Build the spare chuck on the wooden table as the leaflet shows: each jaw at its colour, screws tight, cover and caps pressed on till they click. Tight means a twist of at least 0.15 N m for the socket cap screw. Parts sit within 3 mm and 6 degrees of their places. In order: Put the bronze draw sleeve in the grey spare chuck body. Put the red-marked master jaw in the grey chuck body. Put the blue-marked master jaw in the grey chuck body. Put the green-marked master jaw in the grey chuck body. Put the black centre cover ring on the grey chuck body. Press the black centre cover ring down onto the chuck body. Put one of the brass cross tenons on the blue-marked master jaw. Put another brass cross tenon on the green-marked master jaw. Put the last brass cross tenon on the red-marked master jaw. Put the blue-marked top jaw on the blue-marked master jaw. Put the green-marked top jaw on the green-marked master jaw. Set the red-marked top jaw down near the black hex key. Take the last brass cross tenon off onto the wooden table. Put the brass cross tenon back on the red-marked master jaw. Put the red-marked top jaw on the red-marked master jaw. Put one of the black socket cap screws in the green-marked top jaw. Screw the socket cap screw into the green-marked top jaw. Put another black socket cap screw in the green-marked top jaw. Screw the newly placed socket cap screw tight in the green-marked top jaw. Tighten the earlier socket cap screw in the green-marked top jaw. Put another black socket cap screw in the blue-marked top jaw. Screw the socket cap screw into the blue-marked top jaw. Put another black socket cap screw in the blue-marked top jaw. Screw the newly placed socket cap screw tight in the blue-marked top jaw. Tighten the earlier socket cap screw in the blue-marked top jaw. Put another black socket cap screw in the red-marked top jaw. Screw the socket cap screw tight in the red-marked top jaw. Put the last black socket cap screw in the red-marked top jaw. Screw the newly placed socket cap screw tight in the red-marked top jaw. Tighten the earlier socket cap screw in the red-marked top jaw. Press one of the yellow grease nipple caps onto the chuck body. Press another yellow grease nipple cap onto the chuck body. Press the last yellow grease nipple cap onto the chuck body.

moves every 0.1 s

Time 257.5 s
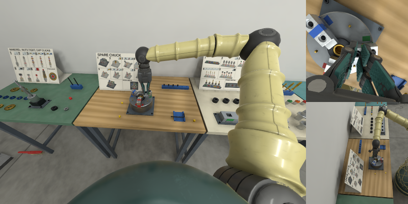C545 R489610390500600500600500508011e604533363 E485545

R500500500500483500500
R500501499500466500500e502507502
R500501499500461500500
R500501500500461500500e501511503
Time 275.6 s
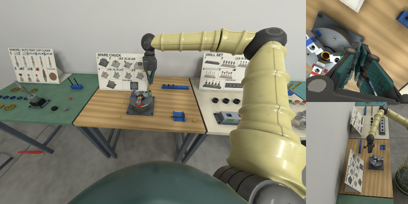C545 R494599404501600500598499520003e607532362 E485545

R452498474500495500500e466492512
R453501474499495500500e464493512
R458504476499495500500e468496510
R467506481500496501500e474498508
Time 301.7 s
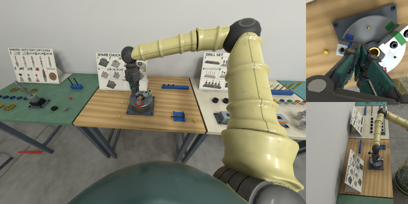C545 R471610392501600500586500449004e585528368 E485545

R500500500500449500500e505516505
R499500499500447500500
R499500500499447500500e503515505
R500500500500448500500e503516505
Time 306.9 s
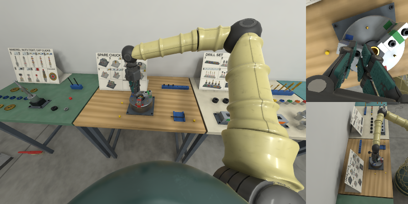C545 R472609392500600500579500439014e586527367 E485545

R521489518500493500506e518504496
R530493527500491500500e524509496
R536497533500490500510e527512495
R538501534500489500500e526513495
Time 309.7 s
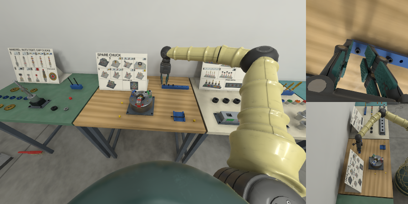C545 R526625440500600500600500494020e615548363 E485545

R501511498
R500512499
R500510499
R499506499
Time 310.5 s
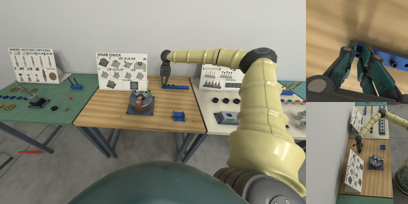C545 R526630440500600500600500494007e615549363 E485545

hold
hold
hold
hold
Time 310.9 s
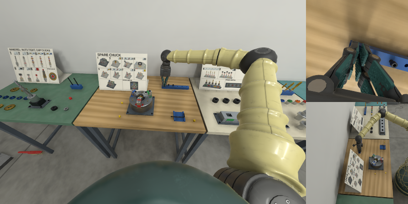C545 R526630440500600500600500494006e615549363 E485545

hold
hold
hold
R500499499
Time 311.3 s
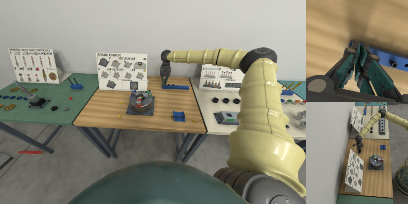C545 R526630440500600500600500494003e615549363 E485545

hold
hold
hold
R499496500
R499491500e500499500
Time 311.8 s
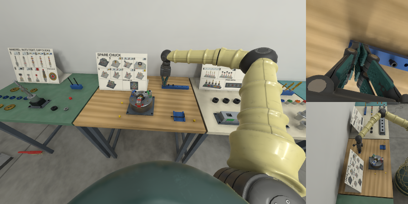C545 R526630440500600500600500494003e615549363 E485545

R499484499e501497499
R499478498e501493498
R493475495500502500500e498489498
R485474490500504500500e495487499
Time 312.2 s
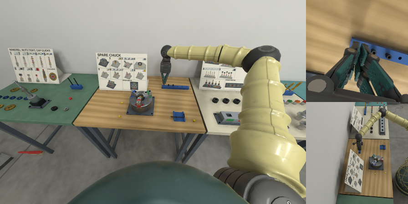C545 R525621439500600500600500492003e615546362 E485545

R475475482500506499500e491486501
R468476476500508499500e488485502
R464477474500509500500e485484503
R462477473499509500500e483483503
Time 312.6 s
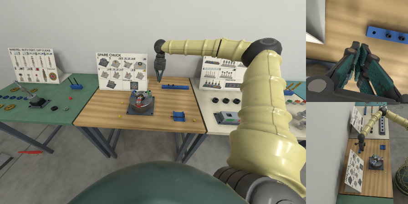C545 R513611430501600501598500481003e610540363 E485545

R461478472499509500500e481483503
R461479472500510501500e480483503
R461481472500510501500e480484503
R461483472500509500500e477484504
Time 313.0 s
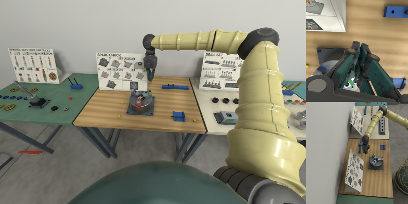C545 R498602419500600500595500468003e602532364 E485545

R460489471499509500500e474486505
R458495470499510500500e473488505
R458499470500510501500e471489505
R460500471500509501500e471490504
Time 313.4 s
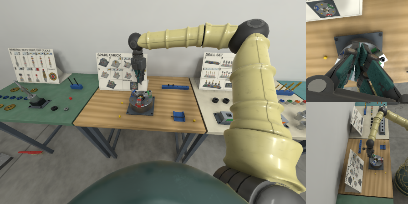C545 R478599405501600500588499453003e589526366 E485545

R466503475500508501500e474493504
R473506480500506500500e479496504
R484507488500504500500
R492506495
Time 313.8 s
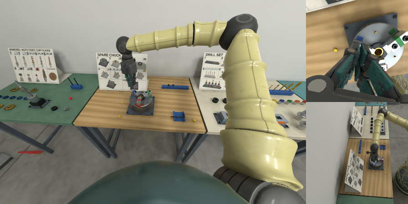C545 R466601396501600500583499445003e580524367 E485545

R498503498
hold
R500500500
hold
hold
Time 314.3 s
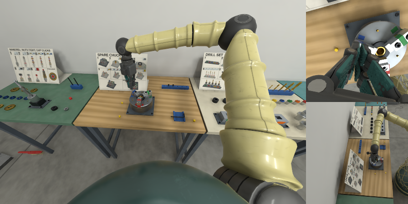C545 R465602396500600500583500445003e579524368 E485545

hold
R500501500
R500503500
R500505500
R500505500
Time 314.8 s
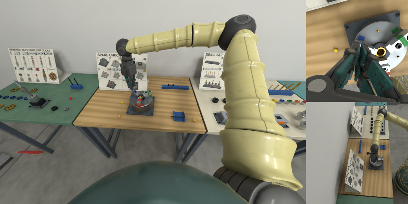C545 R465603396500600500583500445003e579524368 E485545

R499504500
R499504500500500501500
R500504500
R500504499
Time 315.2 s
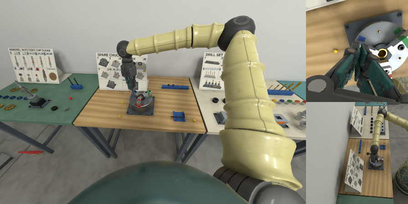C545 R465605396500600500583500445003e579525368 E485545

R499504499
R499505499
R500505499e500505502
R500504499
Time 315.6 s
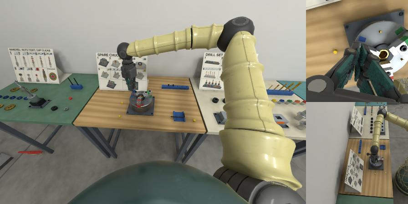C545 R465607396500600500583500445003e579526369 E485545

R500504499
R499504499
R499505500
R500505500
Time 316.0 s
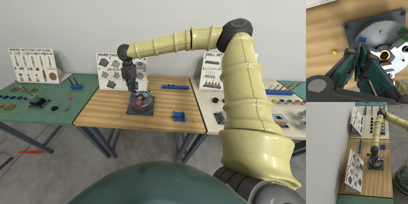C545 R465609396500600500583500445003e579527369 E485545

R500504500
R500502500
hold
hold
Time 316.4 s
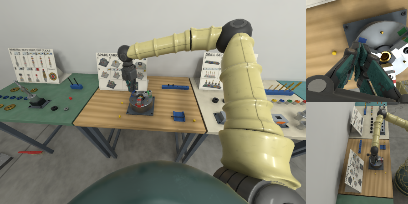C545 R465610396500600500583500445003e579527369 E485545

R500501499500517500500e498497499
R500500499500535500500
R499500499499541500500e495488496
R499500499500534500510
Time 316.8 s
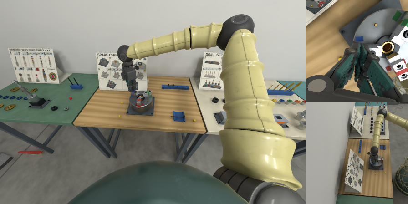C545 R465610396500600500554500416003e578524368 E485545

R500499500500501500505e501501500
R500499500499467500500e505514505
R500501501499451500500e506518507
R500500500500448500500e505516506
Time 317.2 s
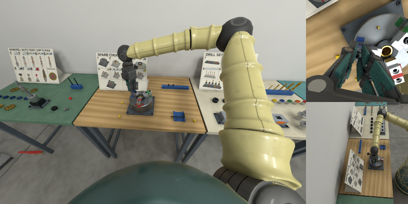C545 R465610396500600500577500436011e579527369 E485545

R499500499500447500500e505515505
R499499499500449500489e503515505
R500500500500479500500
R500501500500521500500e498494498
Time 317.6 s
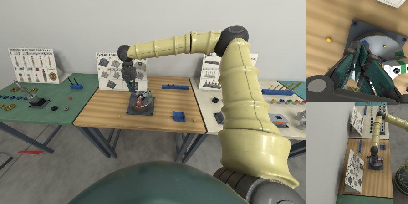C545 R465610396500600500600500492003e580532371 E485545

R499501499500546500500e496488496
R499501499500553500500e495485495
R500501500500553500500e495483494
R500501499500553500500e494484494
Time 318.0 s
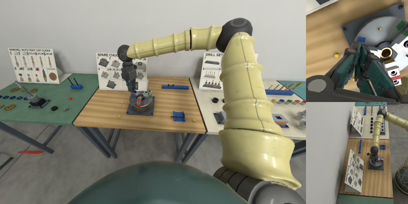C545 R465610396500600500569500427003e578526369 E485545

R500501499500533499510
R500501499500491499505e500504502
R500501500500460500500
R500501501500449500500e506517506
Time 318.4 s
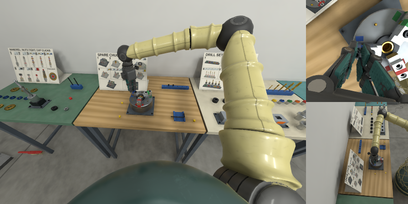C545 R465610396500600500568500427011e578525369 E485545

R499500500500447500500
R500500499500447500500e504515505
R500499499500458500489
R500500500500496500500e500503501
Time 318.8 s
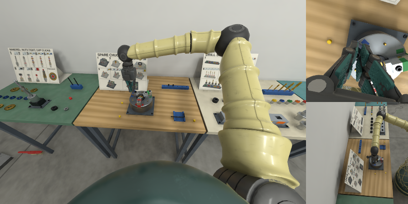C545 R465610396500600500599500487008e580531371 E485545

R499501500500533500500e497493498
R499501500500550500500e496487496
R500501500500553500500e495485495
R500501500500553500500e495486495
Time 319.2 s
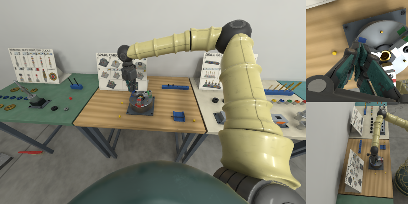C545 R465610396500600500577500436003e579527369 E485545

R500501500500550500510
R500501500500516500505e498494498
R499501500500475500500e503509503
R500501500500453500500e505516506
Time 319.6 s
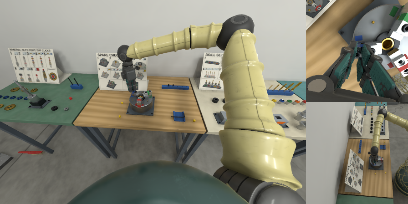C544 R465610396500600500560500420011e578525369 E485545

R500500500500448500500e505516506
R499499499500447500500e504515505
R499499500500447500500e504515505
R500500500500471500489
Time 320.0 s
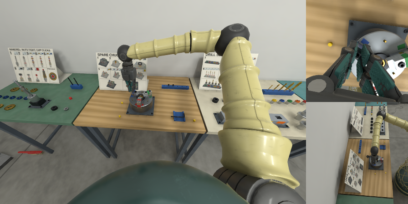C545 R465610396500600500599500487011e580532371 E485545

R500500500500514500500e499496499
R500500499500543500500e496489496
R500501499500551500500e496486495
R500501499500552500500e495485495
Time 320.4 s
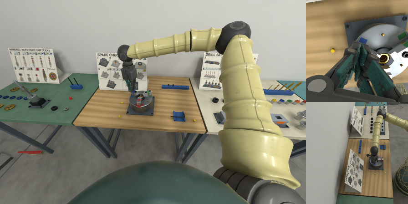C545 R465610396500600500583500445003e579528370 E485545

R500501500500552500500e494485495
R499501500500539500510
R499501500500499500505e499500500
R500501500500464500500e503511504
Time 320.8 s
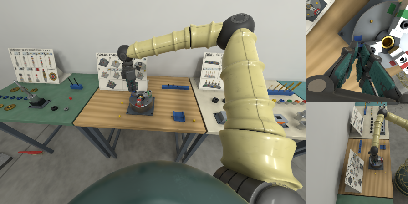C544 R465610396500600500552500414011e578524368 E485545

R501500500500450500500e505516506
R500499499500448500500e504516506
R499500499500448500500e503517506
R499500500500453500489
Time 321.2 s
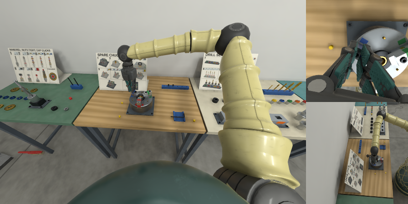C545 R465610396500600500597500475011e580531371 E485545

R500500501500487500500e500503501
R500501499500528500500e498494498
R499500499500548500500e496487496
R500500499500552500500e495485495
